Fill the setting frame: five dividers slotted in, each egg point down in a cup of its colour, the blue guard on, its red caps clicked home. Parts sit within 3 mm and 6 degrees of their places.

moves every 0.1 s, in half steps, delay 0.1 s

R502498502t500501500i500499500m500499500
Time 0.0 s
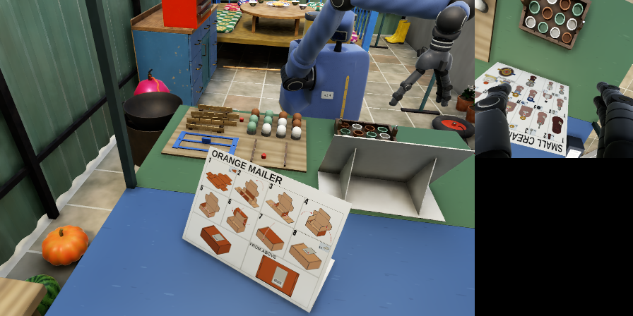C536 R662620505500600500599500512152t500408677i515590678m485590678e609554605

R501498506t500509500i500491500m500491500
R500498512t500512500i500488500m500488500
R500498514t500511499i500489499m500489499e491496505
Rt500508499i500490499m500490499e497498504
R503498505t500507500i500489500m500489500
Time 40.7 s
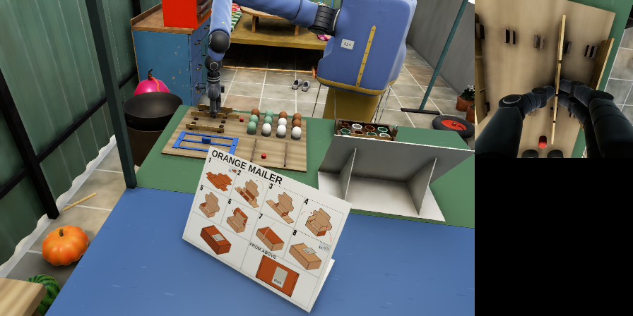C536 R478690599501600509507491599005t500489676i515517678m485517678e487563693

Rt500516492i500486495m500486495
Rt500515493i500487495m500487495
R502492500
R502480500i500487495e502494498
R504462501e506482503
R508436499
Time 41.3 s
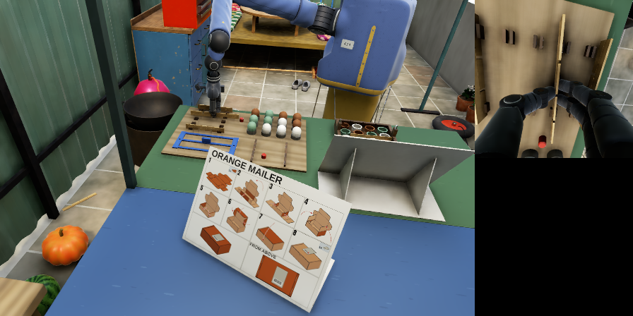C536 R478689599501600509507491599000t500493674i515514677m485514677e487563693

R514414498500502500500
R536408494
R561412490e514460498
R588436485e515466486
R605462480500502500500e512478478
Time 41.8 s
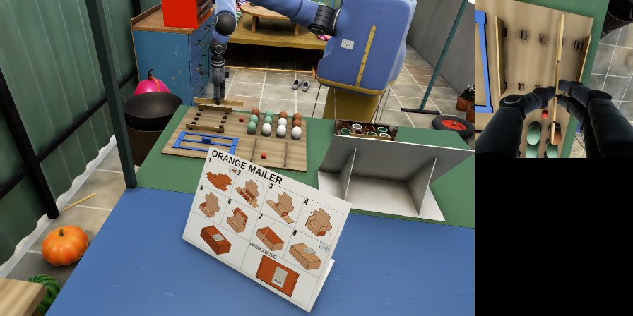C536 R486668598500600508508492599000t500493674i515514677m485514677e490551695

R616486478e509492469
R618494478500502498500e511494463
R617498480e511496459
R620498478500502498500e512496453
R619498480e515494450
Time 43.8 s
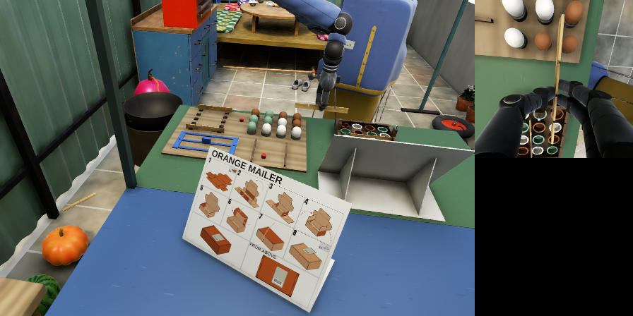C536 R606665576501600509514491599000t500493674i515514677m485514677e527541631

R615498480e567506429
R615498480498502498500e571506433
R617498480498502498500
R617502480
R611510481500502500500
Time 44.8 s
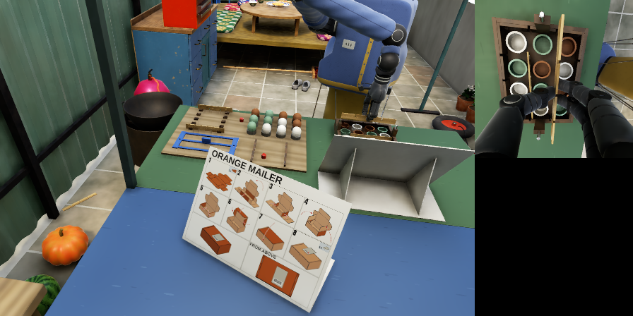C536 R653675568501600509517491598000t500493674i515514677m485514677e559549602

R502514502
hold
hold
hold
hold
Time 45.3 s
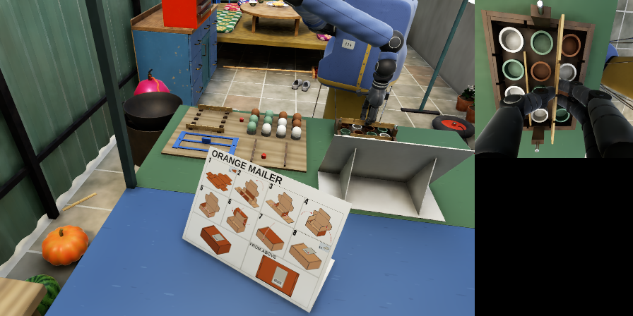C536 R653678568501600509517491598000t500493674i515514677m485514677e559551602

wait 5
R502500500
hold
hold
hold
R502502500500502498500
R502506498501502496500
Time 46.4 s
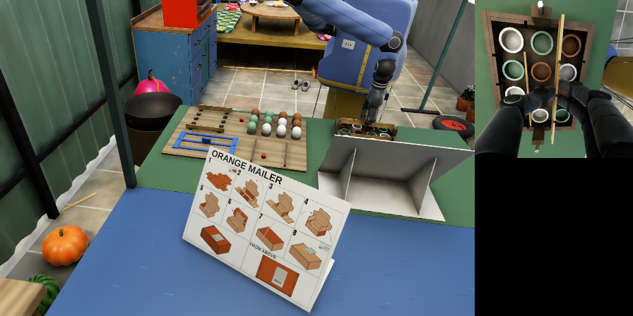C536 R652678568501600509517491598000t500493674i515514677m485514677e559551602

R501510496501502494500
R501510496501500494500
R502510498501500496500
R502506500
R504502503
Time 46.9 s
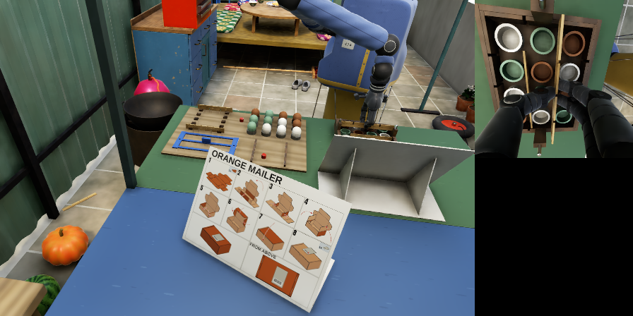C536 R653681568506599510517490598000t500493674i515514677m485514677e555555602

R503500505
R503502507t500513494i500488495m500487494
hold
R500502502
R496502501
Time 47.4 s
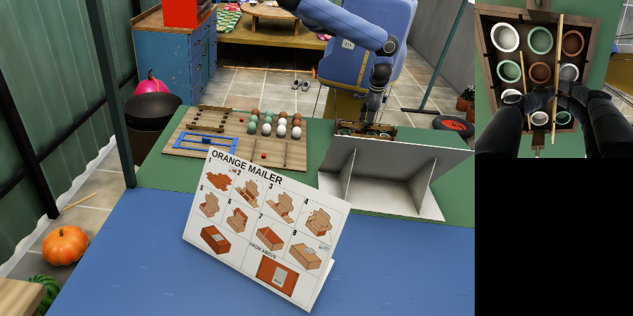C536 R653682569506599509517490598000t500493674i515513677m485513677e555555602

R498504502500500502500
R502504500
R502502498
R502500498500502502500
R502500498
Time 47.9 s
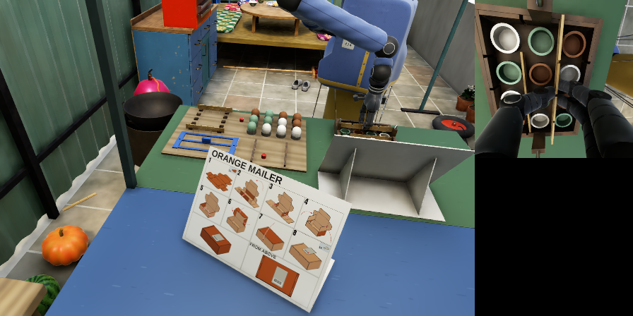C536 R652683568505599509518490598000t500493675i515513677m485513677e555556601

R502500498
R504504499502500502500
R506508501501500504500
R506510501
R504510503
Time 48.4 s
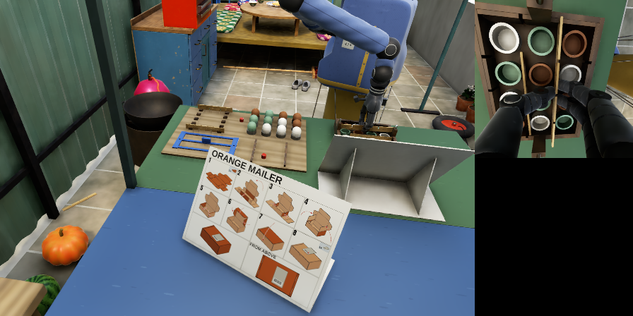C536 R652684568503599510518490598000t500493675i515513677m485513677e558556600

R504506503
hold
hold
hold
R504492503
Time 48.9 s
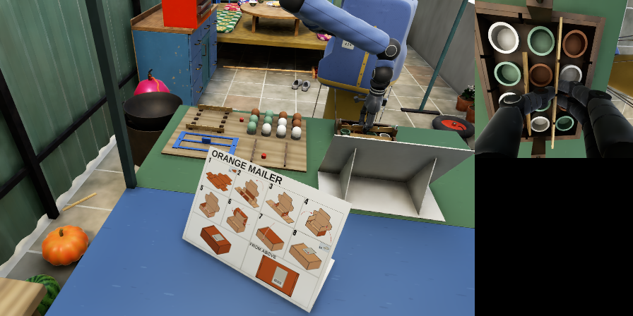C536 R652685568503599510518490598000t500493675i515513677m485513676e558557600

R504480503500500502500
R506472501499500508500e524470500
R506472501500500514500
R508476501500500512500
R506482501501500508500
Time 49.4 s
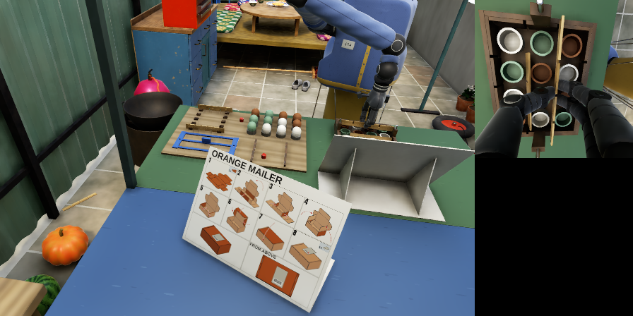C536 R653680568497600509519492598000t500493675i515513677m485513677e562551600

R502490500
hold
Rm500488495
hold
hold
hold
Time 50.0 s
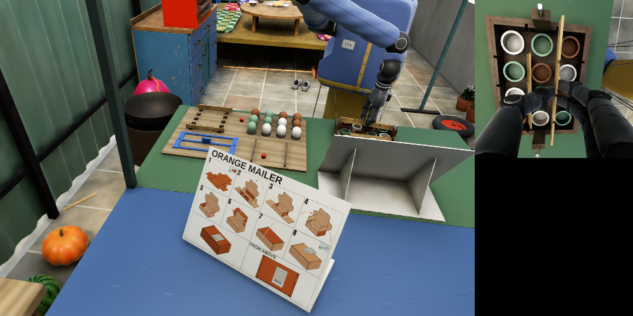C536 R653678568495599509519492598000t500493675i515513677m485513677e565549599

hold
R502502500499500496500
R500504500497498491500
R498508500498498489500
R500508500498500489500
R502508500
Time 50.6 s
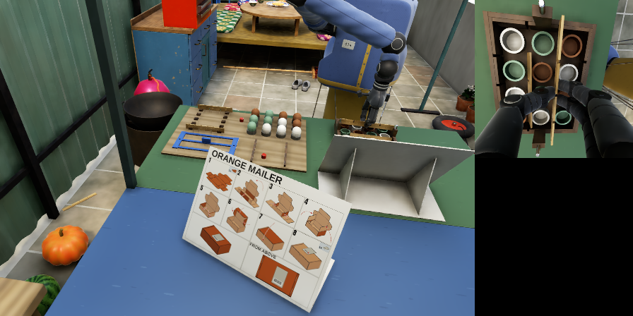C536 R652679568499600508517492598000t500493675i515513677m485513677e561551601

R504504501498500498500
R506504503
hold
R503500505
R501500504
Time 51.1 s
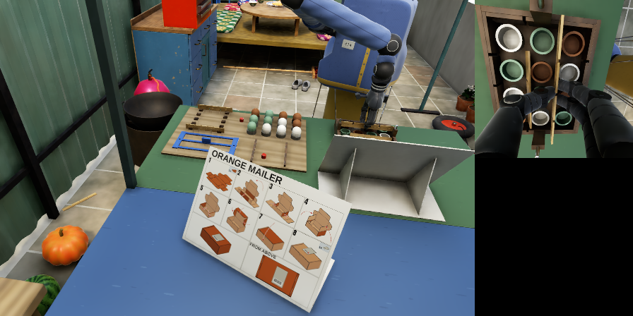C536 R653681568502600507517492598000t500493675i515513677m485513677e558553601

R499502504
R496504501
R498504500502498502500
R500504500t500514493m500489496
R502502500500500502500
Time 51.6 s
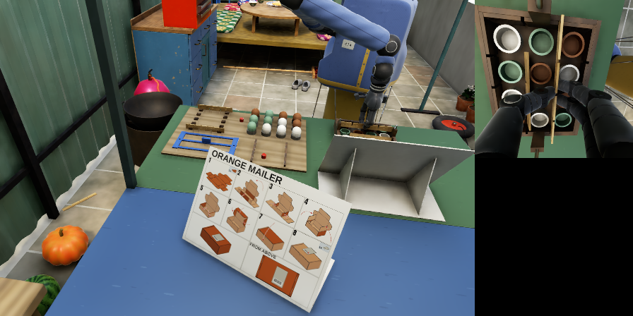C536 R652682569502600508517492598000t500493675i515513677m485513677e558554601

R502502498500502502500
hold
R502500498
R504504501500500502500
R506508501499500504500
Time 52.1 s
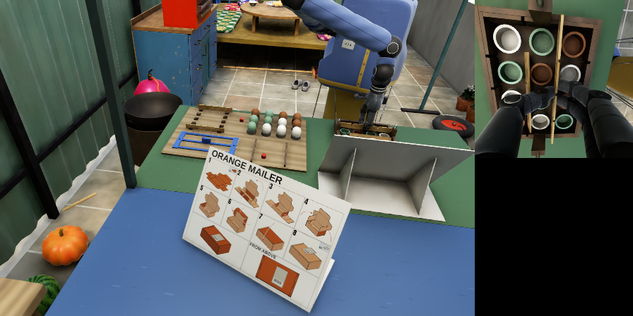C536 R652683568501600508518492598000t500493675i515513677m485513677e559554600

R506510501
R504508501
R504506501
R504504501
hold
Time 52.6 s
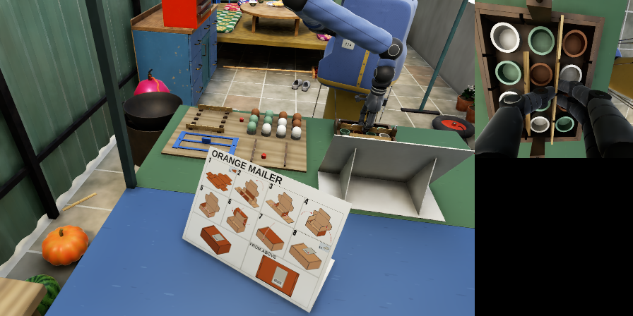C536 R652685568499600508518492598000t500493675i515513677m485513676e560555599

hold
hold
hold
Rt500511495i500491497m500492498
R502502502t500504498i500497499m500497499
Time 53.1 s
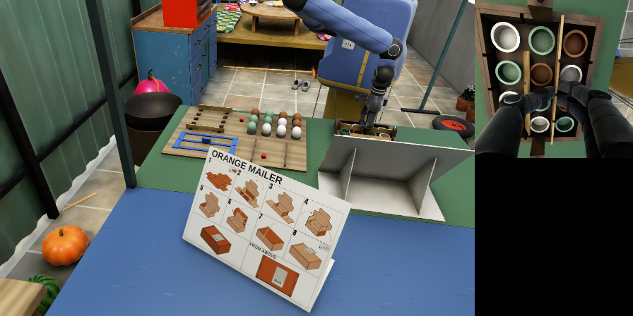C536 R652685568500600508518492598000t500493675i515513677m485513676e560555599

R502500502t500499500i500501500m500501500
R502498502t500498500i500502500m500502500
R504488503t500497500i500504500m500504500
R504472501
R502450498498500502500e503462515
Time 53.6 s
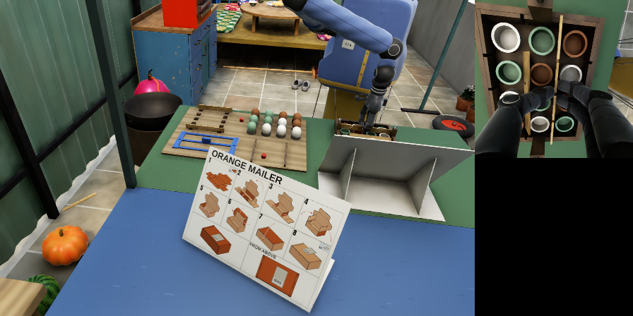C536 R652683568499600508518492598004t500489675i515516677m485516676e560553600

R503434494493500503500t500495501i500500501m500501501
R509428473487498506500t500494501m500500501
R513440451481498507500t500494501i500500501m500500501
R514486444481500507500
R513532451483500507500
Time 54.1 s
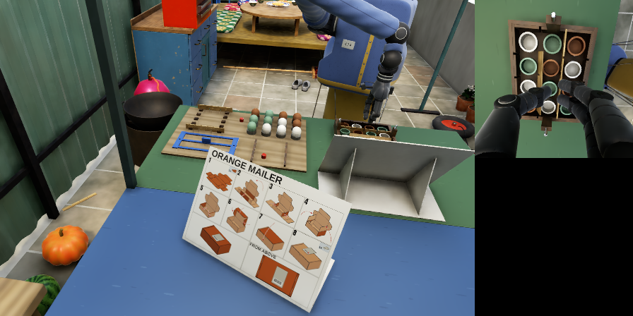C536 R654668561496600497517504598012t500483676i515517678m485517677e565542603

R509556471487500506500t500499500
R504552487491500503500
R502538498e502522488
R502524502
R502508502498500500500m500501500
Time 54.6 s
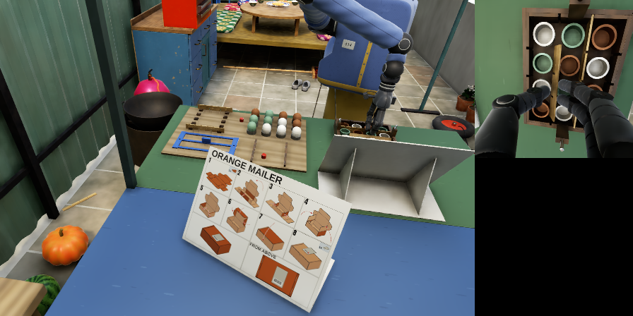C536 R655680555493599490517511598013t500481676i515517678m485517678e569548598

hold
R502498500
hold
hold
R502506500
R500514498
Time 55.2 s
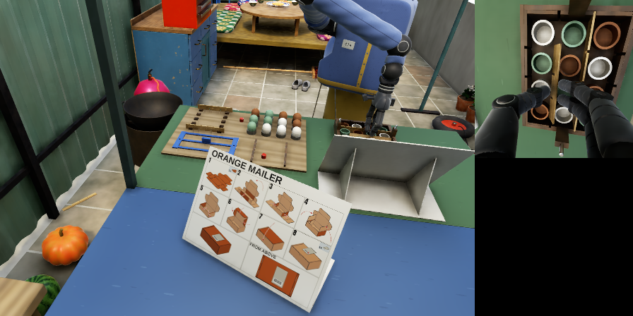C536 R655681555493599489517512598014t500481676i515517678m485518678e569548598

R500520498500502502500
R500522500
R502520500
R504514501
R504514503t500499501i500501500
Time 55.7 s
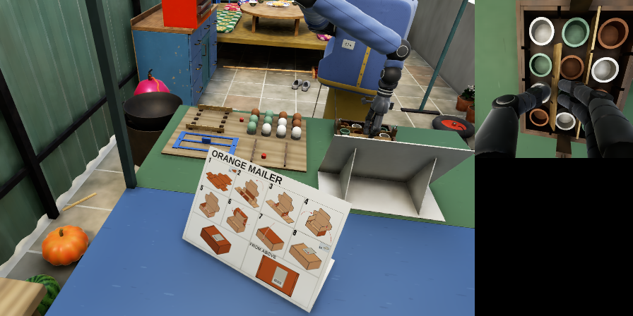C536 R654685555492599489518513598013t500482676i515517678m485518678e570551597

Rt500500501i500499500m500499500
Rt500503499i500497499m500497499
hold
hold
hold
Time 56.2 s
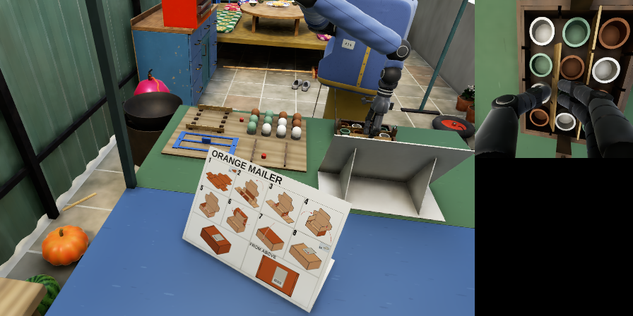C536 R654685555492599488518514597012t500482675i515515677m485518677e570551596

hold
hold
R504508501
R504504503
R504498503
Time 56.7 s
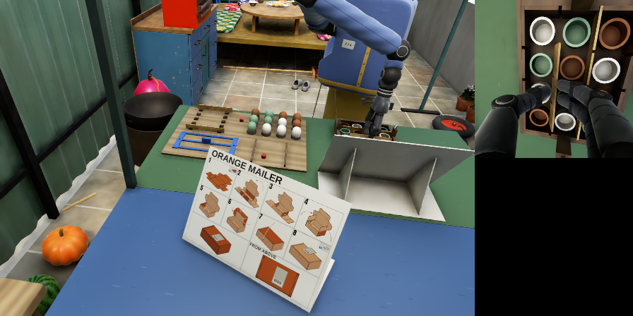C536 R654685555492599488518513598011t500483675i515514676m485518677e570551596

R503492505
R503488505
R504488503t500501500
Rt500502500i500499500m500499500
Rt500499502i500500501m500500501
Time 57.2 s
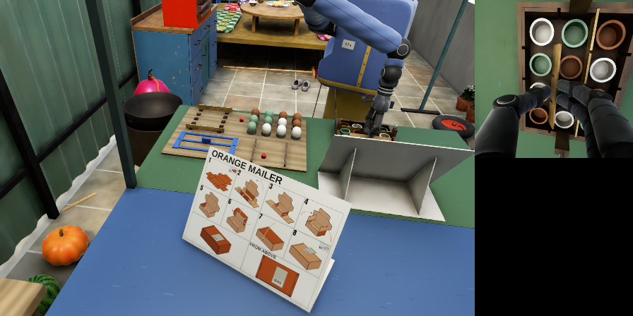C536 R655683555492599489518512598007t500485675i515514677m485515677e570550597

Rt500501502i500498502m500498502
Rm500498501
Rt500504500i500496500m500496500
Rt500505500i500494500m500495500
Rt500505500m500495500
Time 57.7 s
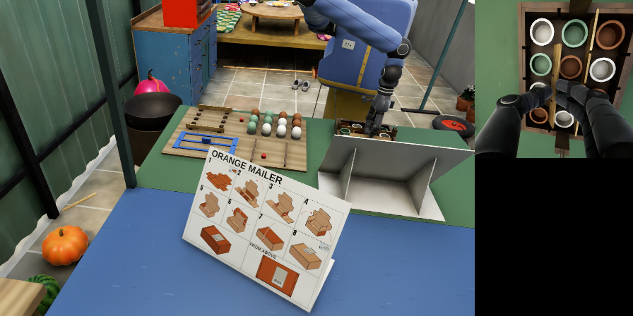C536 R655683555492599489518512598001t500488676i515510678m485513678e570550597

Rt500502500i500499500m500499500
Rt500501499i500499499m500498499
Rt500502498i500498498m500497498
hold
Ri500499499
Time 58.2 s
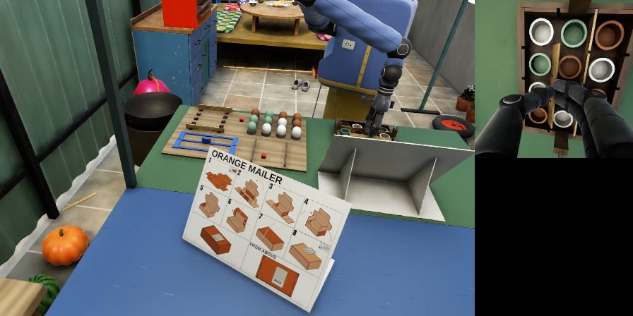C536 R655683555492599489518512598000t500491675i515507677m485511678e570550597

Rt500502500i500498500m500497499
Rt500503499i500498499
Ri500497499m500497499
Rt500504499i500496499m500497499
R501494504t500501499i500499499m500499499
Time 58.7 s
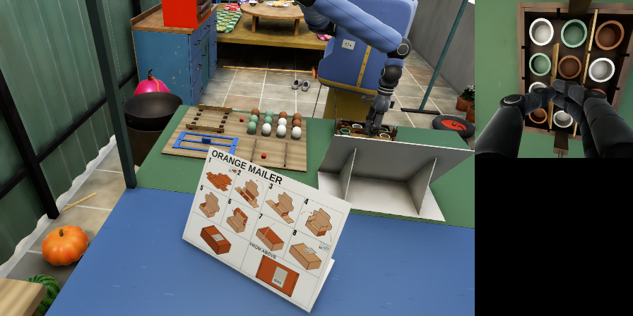C536 R655683555492599489518512598000t500493675i515506677m485508677e570550597

R501486506t500495501i500505501m500504501
R499484506t500489501i500510501m500509501
R499486506t500489502i500511502m500510502
Ri500508501m500507501
R502494502
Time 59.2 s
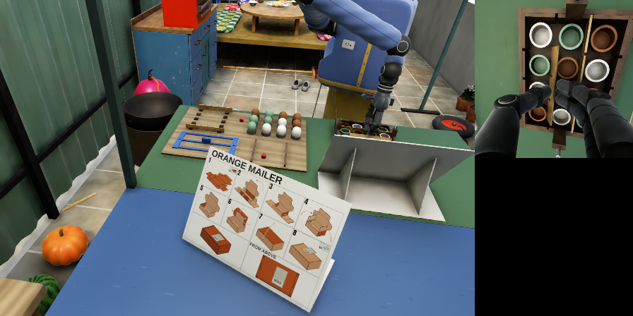C536 R654681557492599489518512598012t500482676i515516678m485516678e569548598

hold
hold
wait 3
R502500498501500496500
R502504498499500492500
R500508498500500488500
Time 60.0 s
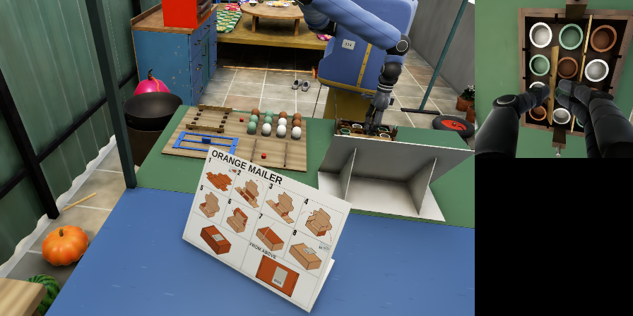C536 R654681556495599489518512598014t500481677i515518678m485518678e566549599

R500514500500500486500
R500516500
R502516500
R504510501
hold
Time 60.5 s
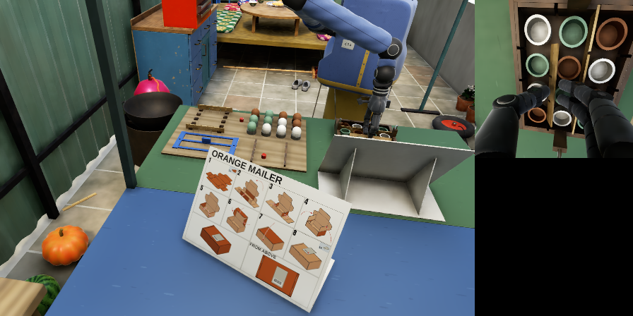C536 R654684556501599489519510598013t500482676i515518678m485518678e560554599

hold
Rt500499500
hold
hold
Rt500498501
R502500500
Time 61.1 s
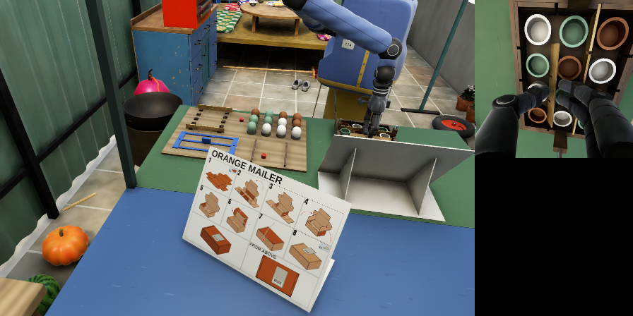C536 R654684556501599489519511598013t500482676i515518678m485518678e560554599

hold
hold
Rt500504501i500494500m500495500
hold
Rt500505500i500494500m500495500
Rt500506500i500494500m500495500
